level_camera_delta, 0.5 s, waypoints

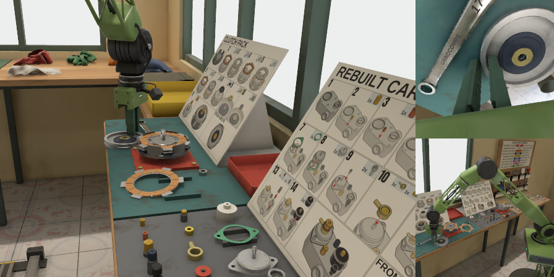R -193 344 988, 0 100 0, -25 0 -97, 13. Base. Camera 1154, 1 33 94, 100 -4 0

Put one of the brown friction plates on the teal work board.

R514467485500521500516 B500500500
